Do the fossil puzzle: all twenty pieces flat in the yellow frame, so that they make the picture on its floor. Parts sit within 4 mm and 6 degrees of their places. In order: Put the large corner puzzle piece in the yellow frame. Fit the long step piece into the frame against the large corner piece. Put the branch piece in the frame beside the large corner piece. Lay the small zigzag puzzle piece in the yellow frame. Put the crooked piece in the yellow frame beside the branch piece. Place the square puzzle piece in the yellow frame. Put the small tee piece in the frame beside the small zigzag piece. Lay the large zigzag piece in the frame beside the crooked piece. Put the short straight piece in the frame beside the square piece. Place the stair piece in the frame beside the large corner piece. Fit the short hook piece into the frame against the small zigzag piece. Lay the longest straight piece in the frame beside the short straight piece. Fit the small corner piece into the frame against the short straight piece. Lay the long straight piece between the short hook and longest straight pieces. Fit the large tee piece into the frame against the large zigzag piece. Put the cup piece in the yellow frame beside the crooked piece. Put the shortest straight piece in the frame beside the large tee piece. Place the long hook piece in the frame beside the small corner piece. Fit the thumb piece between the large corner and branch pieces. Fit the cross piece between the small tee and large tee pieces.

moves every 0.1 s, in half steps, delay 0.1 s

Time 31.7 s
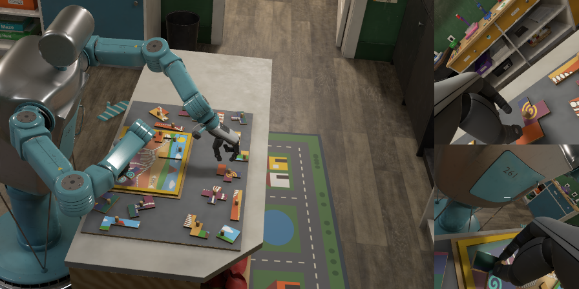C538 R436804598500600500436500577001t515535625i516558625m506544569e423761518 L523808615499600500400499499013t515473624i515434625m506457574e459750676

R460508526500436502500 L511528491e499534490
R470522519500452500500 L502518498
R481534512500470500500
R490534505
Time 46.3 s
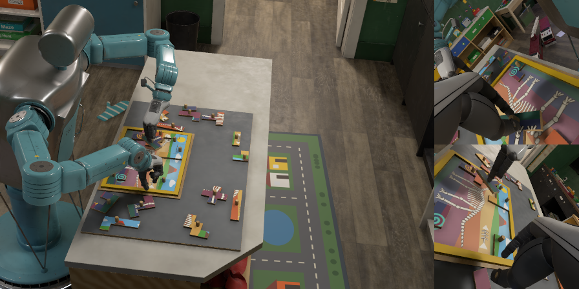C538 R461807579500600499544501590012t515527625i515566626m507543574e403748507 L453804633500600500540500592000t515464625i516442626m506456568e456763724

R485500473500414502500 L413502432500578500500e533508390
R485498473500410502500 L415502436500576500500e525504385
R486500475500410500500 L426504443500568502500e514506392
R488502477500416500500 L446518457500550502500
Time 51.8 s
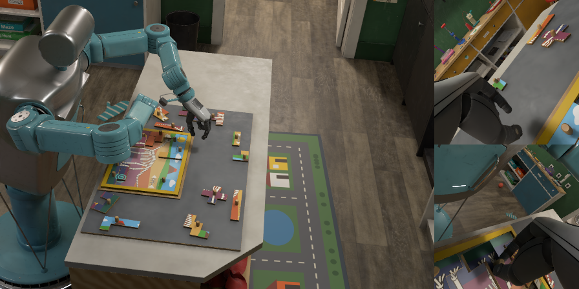C538 R441805638500600499468501595000t515535624i516558625m507543569e442738549 L502807650499600499403499523013t515473624i515433625m506456574e456757724

R496538524 L588500540502410498500
R499532508 L586500540502414500500
R500520500 L578502537502420500500
L569504531502428500500
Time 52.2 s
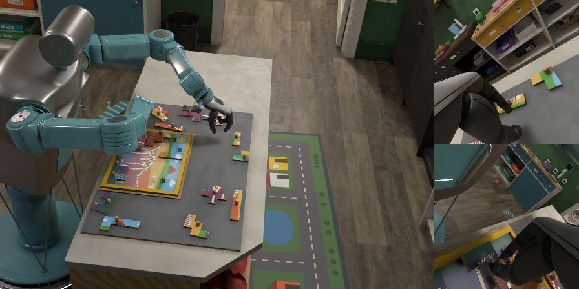C538 R440812642500600500470500595000t515535624i516558625m507543569e444741553 L520807659500600499408499460013t515473624i515433625m506456574e460758710

L557510525502442500500
L542518518502456500500
L523526510500474500500
L508528501500490500500e500506478
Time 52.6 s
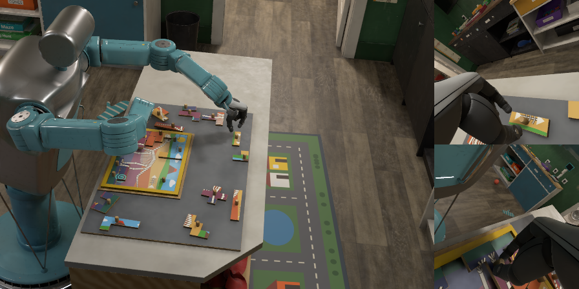C538 R440812642500600500470500595000t515535624i516558625m507543569e444741553 L532809664500600500431500428013t515473624i515433625m506456574e462760697

L502518500
hold
hold
hold
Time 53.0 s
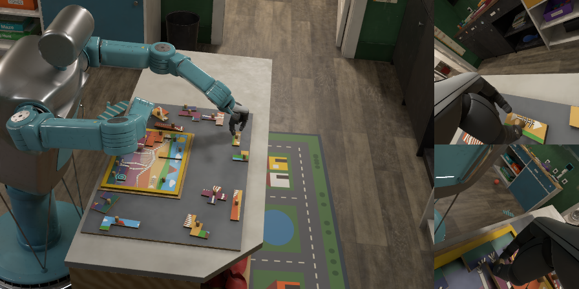C538 R440812642500600500470500595000t515535624i516558625m507543569e444741553 L532812664500600500432500427013t515473624i515433625m506456574e461760696

R502500500502494500500 L498508500
R504502500502488500500 L498516500t500499500i500502500
R502504502502490500500 L498520500t500497500i500504500
R500504502 L500518500
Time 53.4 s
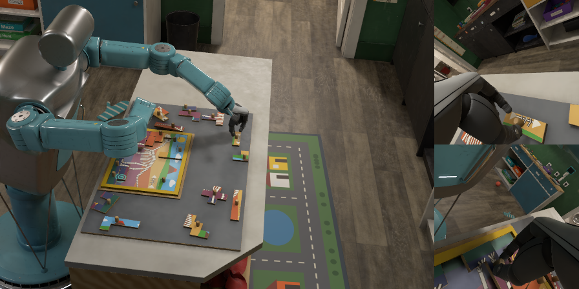C538 R440812642500600501465499594000t515535624i516558625m507543569e445744552 L532814664500600500432500427012t515472624i515434625m506456574e461761696

R500506500 L500512500t500497500i500504500
R500508498 L500508498t500497500i500504500
R500508500 Li500504500
R500508500 L500500500t500497500i500505500
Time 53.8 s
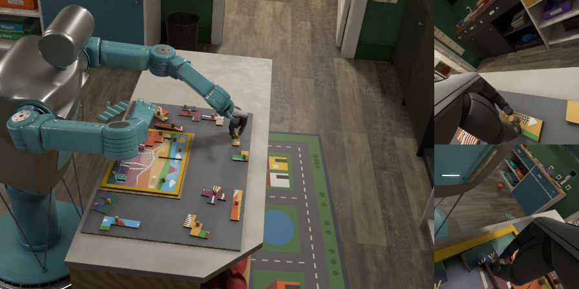C538 R440814642500600501464499593000t515535624i516558625m507543569e445744552 L532817664500600500432500427006t515469624i516439625m506456574e461762696

R500508502500504500500 Lt500497500i500505500
R500504504500508502500 Li501505500
R498502504500510500500 Lt500501500i500501500
R498502504500508500500 Lt500497499i500504498m500500499
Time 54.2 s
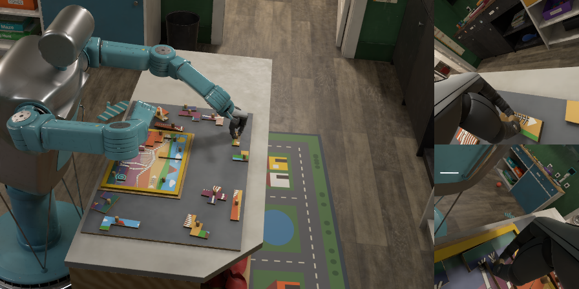C538 R440815643499600501468498595000t515535624i516558625m507543569e445744553 L532816664500600500432500427002t515467624i516443626m506456574e461762696

Lm500500497
Lt501495499i501504499
Lm500500497
Lm500500497
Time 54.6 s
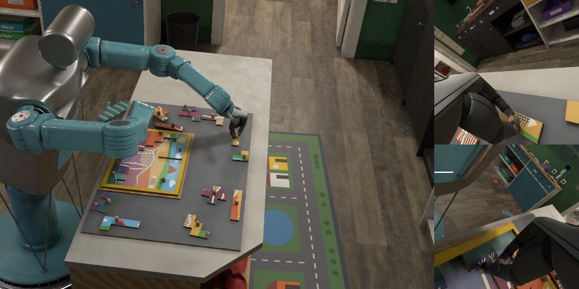C538 R440815643499600501470499595000t515535624i516558625m507543569e445743553 L532816664500600500432500427002t515467624i516443625m506456571e461762696

Rt500503499i500497499m500500499 Lt500496499
Rt500501500i500499500
R500502500t500499500i500501500m500500501
R500500500t500499500i500501500m500500501
R500496500t500498500i500502500 L500498500
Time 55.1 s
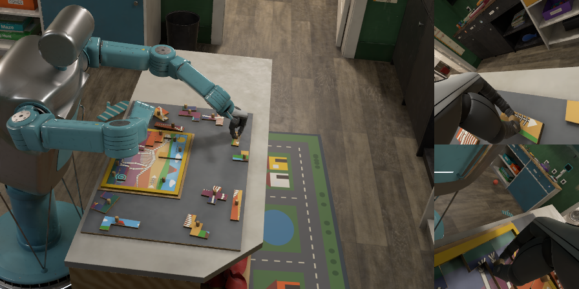C538 R440815643499600501470498595002t515534625i516559626m507543569e445743553 L532816664500600500432500427002t515466624i516443626m506456569e461762696

R500478500t500497500i499503500e496480500 L500480500
R504460496500502500500t500494500i499506500e491474493 L498458498500504500500
R518458474500504500500t500494500i499506500m500500502 L485442485500520500500
R533470447500506500500 L469444471500540500500
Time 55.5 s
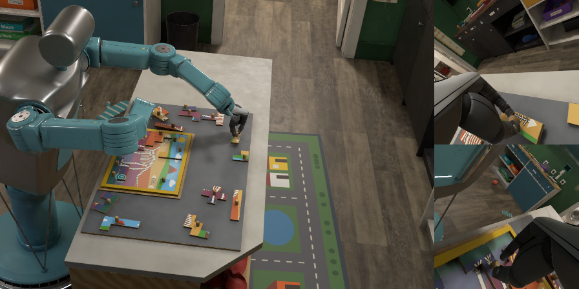C538 R441810642499600501471499596008t515530625i515563626m507544570e443740550 L531811663500600500430500429002t515466624i516443626m506456569e461758699

R552486419498510500500i500502500m499500502 L451464455500562500500
R566494399498512500500m499500502e462518417 L440486442500578500500
R573498388500514500500m499500502e456520420 L433496436500586500500e492494557
R573500386500514500500m500500502e455520430 L431498434500588502500e491496547
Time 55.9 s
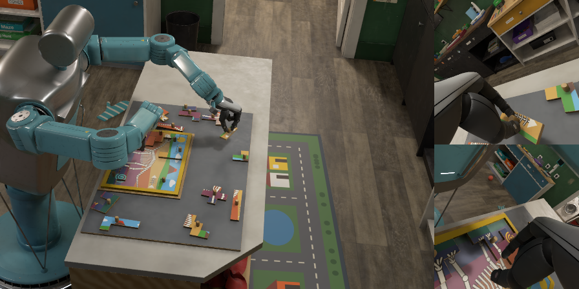C538 R453807624500600501478499598013t515527625i515566626m506544573e435744533 L521804653501600500405501469002t515466624i516443626m506456569e460756711

R571500388498514500500e458520442 L431500434500590502500e490500539
R571502388498514500500e463518453 L431502434500590502500e493506529
R573502388498514500500e468516465 L431502434498588502500e494508521
R573500388498514500500e475514474 L433502434498588502500t501496500m500500499e497508510
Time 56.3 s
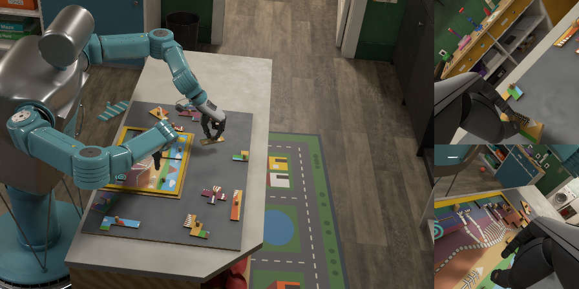C538 R468807600499600501489499599013t515527625i515566626m506543574e427748523 L506804640501600501406500533002t515466624i516443626m506456569e458757717

R573500388498514498500e484512483 L433500434498590502500e500508498
R573502388498514498500e493512491 L433502434500590502500e505510487
R574500390498514500500e502510500 L433502432498590500500e507512473
R570500393498514500500e511510509 L433500432498588500500
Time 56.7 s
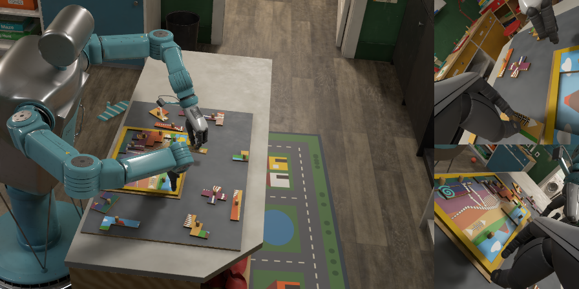C538 R484807576500600501499499600013t515527625i515566626m506543574e425751520 L492804626500600501445499584002t515466625i516443626m506456568e459758715

R565500401498512498500e518510516 L433498434498588502500
R556502414498510498500e524510522 L431500434500588502500
R546510431498510500500 L433502436500588500500
R535518448498508500500 L436502438500586500500
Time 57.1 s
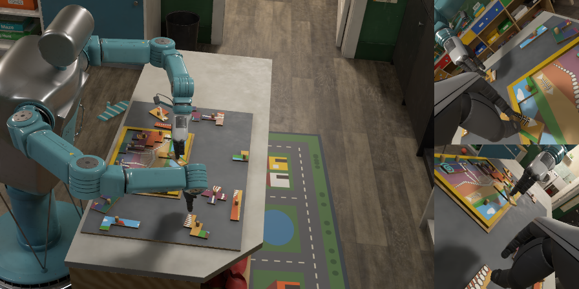C538 R496807556500600501507499600013t515527625i515566626m506543574e430753524 L477804612500600500506500600002t515466625i516443626m506456568e461762701

R521522472 L440502444500578500500
R509524489 L449506451500568500500
R502516498 L464522465500550500500
L478536478500530500500
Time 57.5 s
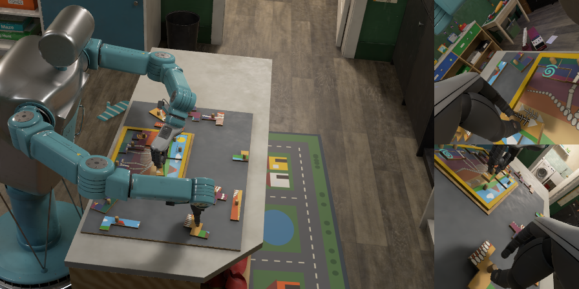C538 R500812551500600500510500600013t515527625i515566626m506543574e432756527 L465805600500600500557500582002t515466625i516443626m506456568e460766684

L489536491500514500500t502496499
L498528496
L500516500
L500506500
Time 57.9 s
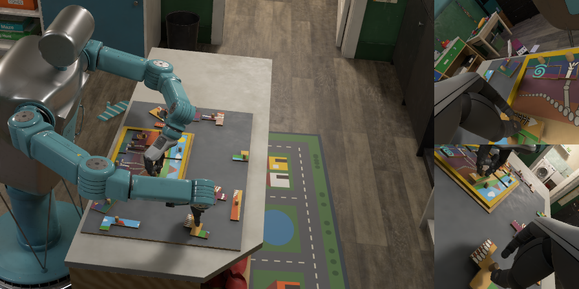C538 R500812551500600500510500599013t515527625i515566626m506543574e432756527 L463812598499600500565500576002t516466625i516443626m506456568e459769681

hold
hold
R502508502 L502500500498508500500
R502514502t500504500i500496500 L502500500498514500500
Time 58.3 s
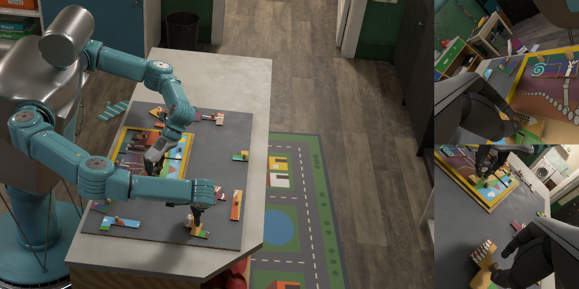C538 R500812551500600500510500599013t515527625i515566626m506543574e432757527 L463812598500600500565500576002t517466625i516443626m506456568e459770681

R502518502t500506500i500494500 L500502498
R500516502i500494500 L500504500
R500512502t500505500i501494500 L500506500
R500508500t500505500i501494500 L502508500
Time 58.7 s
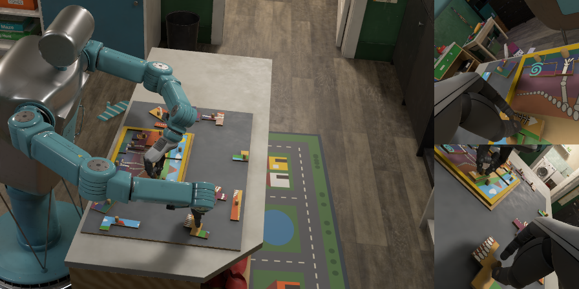C538 R500815551500600500510500599005t515532625i515561626m506543574e432758527 L463813598499600499569501572002t517466625i516443626m506456568e459770680

Rt500505500i501494500 L500510500
Rt500502499i500497499 L500510500
Rt501504498i501495498m500500498 L500508500t500496498
Rm500500497 L500504498e500494498
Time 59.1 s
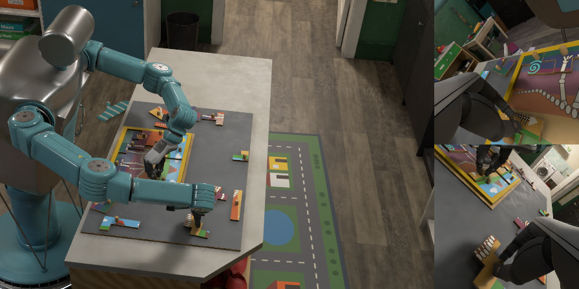C538 R501816551500600500510500599002t515534625i516558626m506544574e432759528 L464815598499600499569501572002t517466625i516443626m506456568e458771680

Rt501507499i501494499m500500497 L500502496e502488498
Rt500506499m500500497 Le502488498
hold
hold
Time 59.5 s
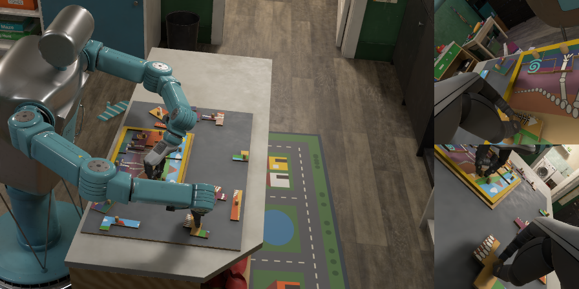C538 R501816551500600500510500599001t515535625i516557626m506544570e432758528 L463815598499600499569501572002t516466624i516443626m506456568e459769679

hold
L502502500t500497499i500502499
Ri501494498m500500499 Lt500499500i500501500
Lt500501500i500499500
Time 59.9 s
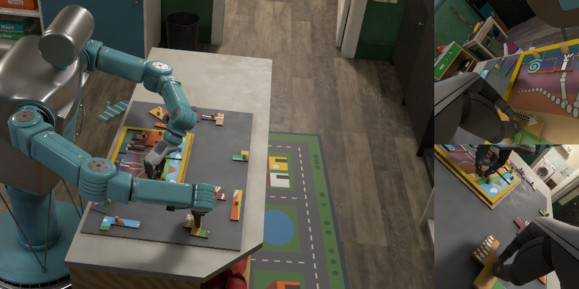C538 R501816551500600500510500599001t515535625i516557626m506544570e432758528 L464815598499600499569501572002t516467624i516443626m506456568e459769679

R500498500 L500496500t500501500i500499500
R500480500 L500478500t500502500i500498500
R497458506 L500462504500498500500t500503500i500497500
R485444530e484464483 L505460526500486500500t500506500i499493500m500500501
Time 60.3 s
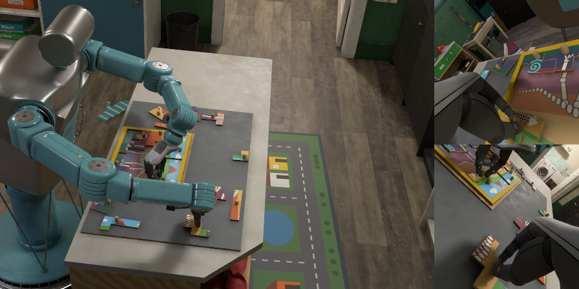C538 R501813551500600500510500599001t515535625i516557626m506544569e432757527 L464812598499600499569501572005t516468624i516441626m506456568e459767680

R474444559500498500500e478460478 L511468555500470500500i499492500m500500502
R459464592500496500500e478470478 L521482590500452500500t499502500i499494500
R449486614500496500500e480480482 L527496614500438500500m500500502
R444496624500496500500e491484493 L530500624500430500500m500500502
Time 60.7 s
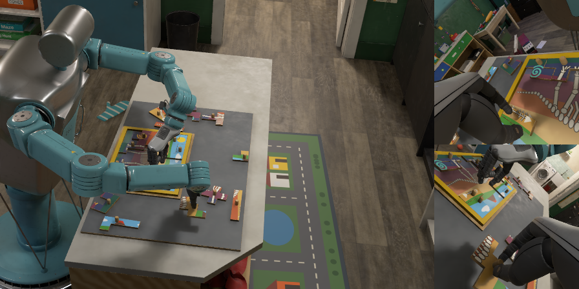C538 R494804566500600499508501600001t515535625i516557626m506544569e427750523 L467807612500600500547500588013t516473624i515434626m506456570e461765704

R442498626502496502500e503482506 L528500626500430502500m500500502
R442500626502494502500 L528498626500430502500m500500502
R444500624502494500500 L528500626500430502500m500500502e440480626
R444500624502496500500 L528502626500428502500m500500502
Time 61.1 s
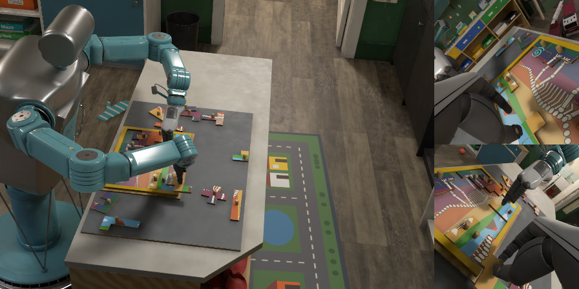C538 R482804592500600499505501600001t515535625i516557626m506544569e429746526 L473807638500600499497501600013t515473624i515433626m507456572e451762734

R446500622502496500500e530478541 L528500626502428502500
R449502614500496500500t502506498m500500499e533476549 L528500626502430500500
R455506599500496500500e531478551 L530500626502430500500
R467518574e527490546 L530500624500430500500
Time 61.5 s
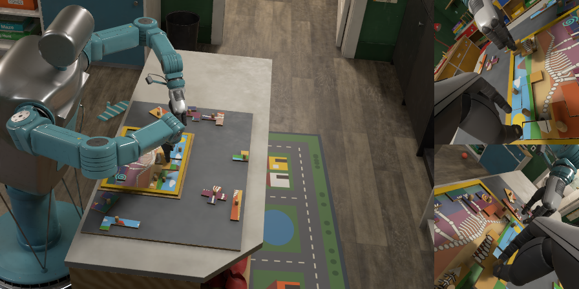C538 R471804617500600499502501600001t515535625i516557626m506544568e436741536 L479807665500600500448500585013t515473624i515433626m507456574e435760754

R477532549502498502500e519504530 L528500620500432500500
R488536523 L525502608500438502500
R497530508 L521504594502446502500
R502516500 L517510575502458500500
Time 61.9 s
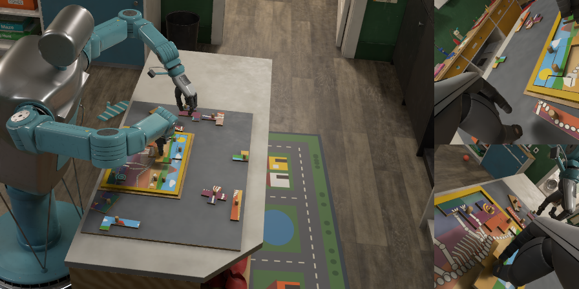C538 R466810626499600500501500600001t515535624i516557626m506544568e439743541 L485807690500600499414500552013t515473624i515433626m507456574e421759763

L513516555502468500500
L509522531500482500500
L503524512
R500500500 L500516502
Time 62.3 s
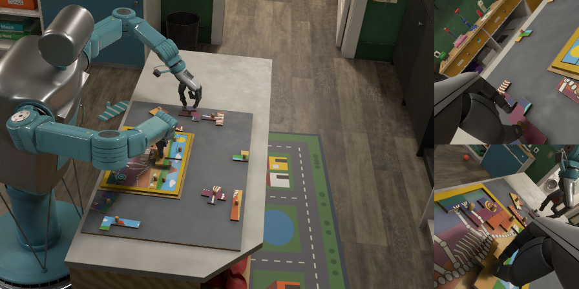C538 R467812626500600500501500600001t515535624i516557626m506544568e439743540 L487811700500600500406500534013t515473624i515433626m507456574e418760764

hold
hold
hold
R502502500502504500500 L502506498
R502502500504506502500 L502512498t500498500i500504500
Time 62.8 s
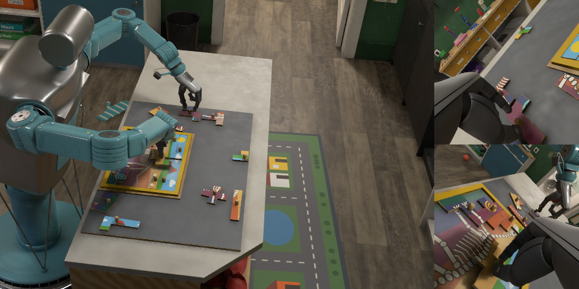C538 R467812626500600500501500600001t515535624i516557626m506544568e439743540 L487812700500600500406500534013t515473624i515433626m507456574e418760764

R502504500 L502518500t500496500i500506500
R500504500502502500500 L502518500t500496500i500506500
R500506500 L500514500t500496500i501507499
R500508500 Lt500496500i501507500
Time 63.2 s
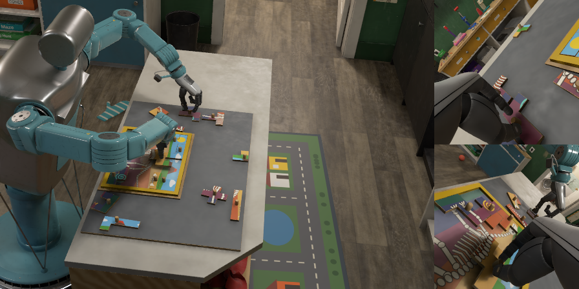C538 R467813626499600502504498600001t515535624i516557626m506544568e439744539 L488816700500600500406500534007t515469624i515439626m507456574e418761764

R500508500 L500502500
R500508500 Lt500496500i501505500
R500508500 Lt500497499i500503498
R500506502 Li500504498m500500498
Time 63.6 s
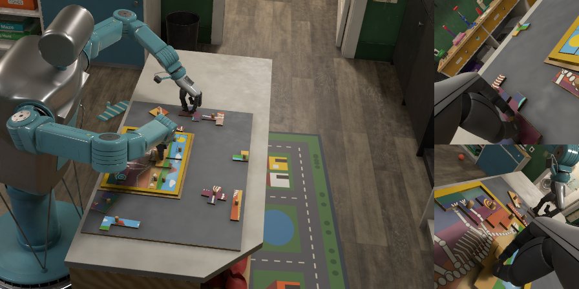C538 R467814626499600502504498600001t515535624i516557626m506544568e439745540 L488816700500600500406500534002t515467625i516443626m507456574e418761764

Lm500500497
Lm500500497
Lm500500497
hold
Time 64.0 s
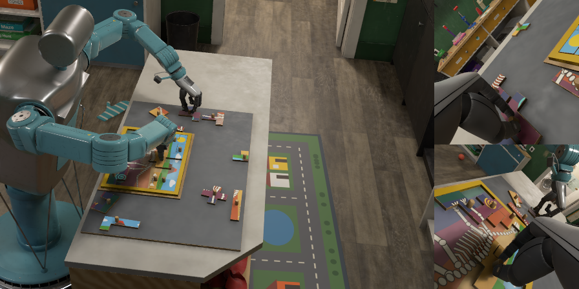C538 R467815627499600502504498600001t515534624i516557626m506544568e440745540 L488816700500600500406500534002t515467624i516443625m507456571e418762764

hold
R500502500t501503499i500497499 L500478500
Rt500501500i500499500 L497456494500502500500
Rt500499500i500501500 L487444471500512500500
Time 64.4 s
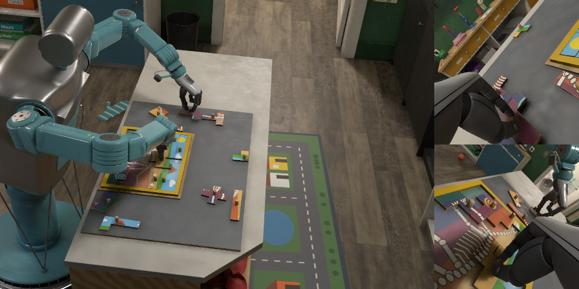C538 R467815627499600502504498600002t515534625i516557626m506544568e440745540 L488812699500600500406500535002t515467624i516444625m507456569e418760764

R500496500t500498500i500502500 L474446442500526500500
R500480500t500498500i500503500 L459464412500540500500e536486480
R504462498500502500500t500497500i500503500 L451484388500550500500
R524460482500510500500t500493500i499509500m500500502 L446498377500556500500
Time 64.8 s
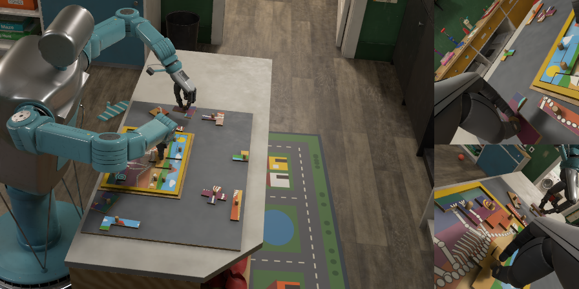C538 R467811626499600502504498600005t515532625i516560626m506544568e439744539 L480804682500600500419500558002t515467624i516444625m507456569e425758760

R549468463500518500500t500495500i499507499m500499503e486484483 L444502375500558500500
R575484440498528500500m500500505e486494479 L444500377500558500500
R593494425498536500500m500499503e488500481 L446500377500556500500
R602500418498540500500m500500502e492508485 L446500377498556502500
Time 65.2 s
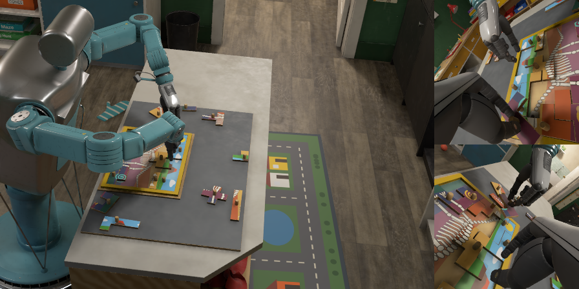C538 R482807615499600502524498597013t515527625i515566625m506543572e436742535 L468804656500600501450500586002t515467624i516444625m507456569e441759747

R604500417498540500500m500500502e497510492 L446500377498556502500
R604500417498540500500e502510500 L444500377500556500500e568498393
R604500417498540498500e507508507 L444500377500556500500e559498386
R602502418498540498500e512512517 L444500379498556500500e549502381
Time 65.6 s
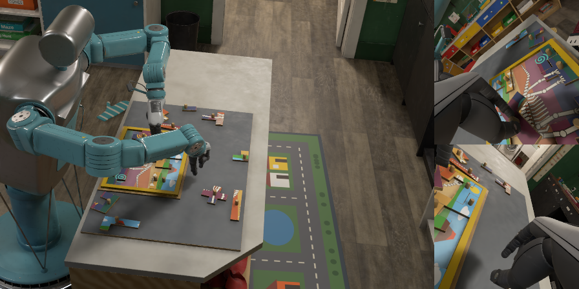C538 R504806597499600501551500586013t515527625i515567625m506543574e437745535 L456804629500600501489499599002t515467624i516444625m507456569e456759725

R601502420498540498500e518516524 L446500381498554500500
R593500427498536498500e523518532 L451502390498548500500
R582502438498532498500e524520538 L457506406498542500500
R566510451500526498500e522522536 L469520433498532500500
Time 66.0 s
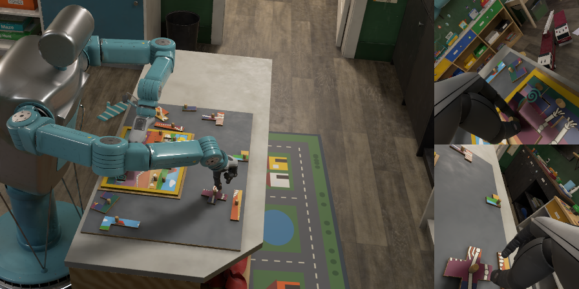C538 R523807581499600500572500570013t515527625i515567625m506543574e441749541 L446805606500600500525500597002t515467624i516444625m507456569e461760700

R551518463500518498500 L482534456498520500500
R528524479498510498500 L490536479500510500500
R511526493 L497530494
R504516500 L500516500
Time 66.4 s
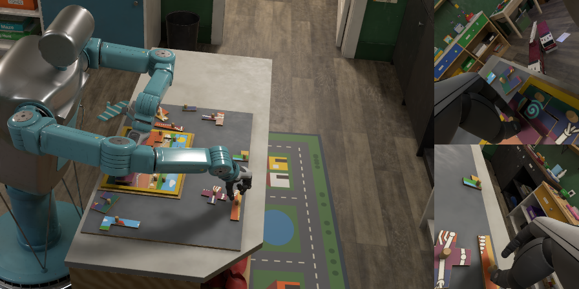C538 R530811576500600500578500563013t515527625i515567625m506543574e444753546 L443811600500600501535500594002t515467624i516444625m507456569e461765693

hold
R500500500
hold
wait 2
R500506502 L500502500498500498500
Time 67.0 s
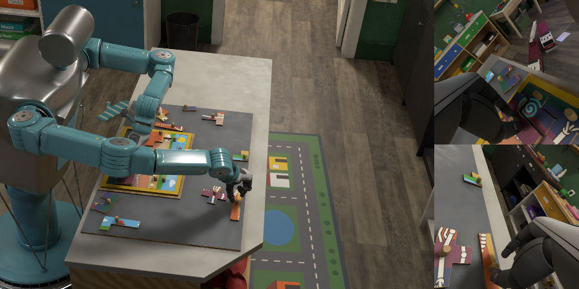C538 R530812576500600500578500563013t515527625i515567625m506543574e444754547 L443812600500600500534500594002t515467624i516444625m507456569e461765693

R502514502t500504500i500498500 L498504500
R502518502t500506500i500495500 L498508500500498498500
R502518500t500506500 L498508498
R500512500t500505500i500495500 L500508498
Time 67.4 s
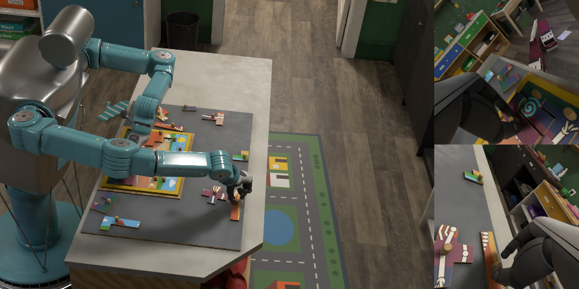C538 R531815576500600500578500563007t515531625i515563625m506543574e444756547 L443813600501600500534500594002t515467624i516444625m507456569e461766693

R500508500t500505500i500495500 L500508500
Rt500505500i501495500 L498508500
Rt500505500i501495500 L496504500
Rt500502499i500498499 L496502500
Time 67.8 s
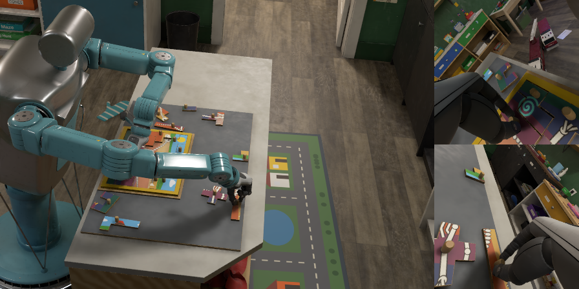C538 R531816576500600500578500563001t515535625i516559626m506543574e444757547 L442815600501600500534500594002t515467624i516444625m507456569e461767693

Rt500504498i500496498m500500498 L496502500
Rm500500497
Rt500507498i501494499
Rm500500497
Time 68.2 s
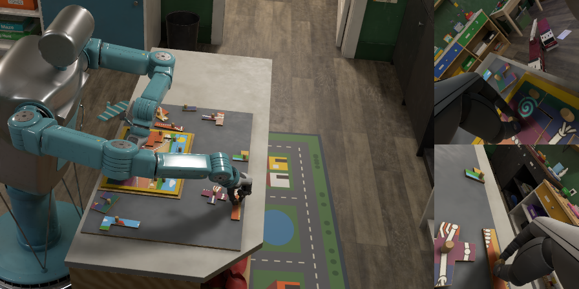C538 R531816576500600500578500563001t515535624i516559625m507543572e444757547 L442815600501600500534500594002t515467624i516444625m507456569e461767693

hold
Li500502499m500500499
Rt501506499m500500498 Lt500499500i500501500
L500502500t500501500i500499500m500500501
Lt500502500i500499500m500500501
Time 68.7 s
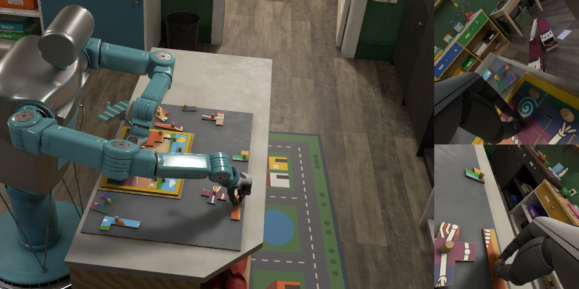C538 R531816576500600500578500563000t515536625i516558626m507543569e444757547 L442815600501600500534500594003t515467624i516443626m507456569e461767693

L500496500t500502500i500498500
L500478500t500503500i499497500
L504462500t500506500i499492500
L525460508500492500500t500504500i499492500m500500502
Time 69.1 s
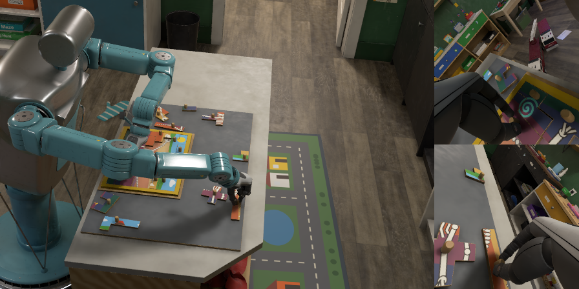C538 R531816576500600500578500563000t515536625i516558626m507543569e444757547 L442812600501600500534500594007t515470624i516441625m507456570e461765693

L552468519500480500500t500502500
L583482530500466502500m500500502
L606494538500458500500m499500502e499488550
L619500543500454500500e497488551
